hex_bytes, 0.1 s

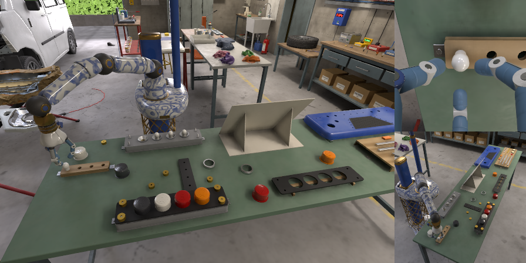R -569 614 680, -1 100 0, 95 1 -31, 39, tips 0 -28 146, 23 14 146, -24 14 146. Base. Camera 700, 1 57 82, 100 -1 0

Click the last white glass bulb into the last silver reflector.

7FE804865800800800BA1800800800800800800800800800800800800
